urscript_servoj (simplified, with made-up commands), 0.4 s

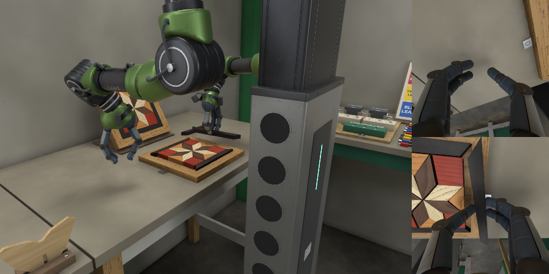R joints 13 -23 106 34 -97 68, 289 -214 74, 0 -6 -100, 16 -99 6, 15, tips 0 -16 145, 12 16 147, -12 16 147. L joints 3 -16 104 32 -111 57, 315 179 93, 0 1 -100, -58 -82 -1, 25, tips 0 21 145, 12 -21 147, -12 -21 147. Torso joints 838. Base. Camera -352 642 426, 58 -74 -34, -79 -61 -1
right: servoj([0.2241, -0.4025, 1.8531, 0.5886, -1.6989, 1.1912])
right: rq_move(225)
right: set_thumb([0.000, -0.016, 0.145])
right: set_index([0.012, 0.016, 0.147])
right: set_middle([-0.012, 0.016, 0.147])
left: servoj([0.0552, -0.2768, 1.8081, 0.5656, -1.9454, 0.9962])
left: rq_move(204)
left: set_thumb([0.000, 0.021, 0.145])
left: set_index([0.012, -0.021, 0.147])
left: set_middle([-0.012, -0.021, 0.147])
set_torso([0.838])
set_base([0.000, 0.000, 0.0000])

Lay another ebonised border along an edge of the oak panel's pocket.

right: servoj([0.1946, -0.4079, 1.7907, 0.6829, -1.5413, 1.3118])
right: rq_move(254)
right: set_thumb([0.000, -0.008, 0.143])
right: set_index([0.012, 0.010, 0.145])
right: set_middle([-0.012, 0.010, 0.145])
left: servoj([0.0560, -0.2760, 1.8057, 0.5656, -1.9458, 0.9952])
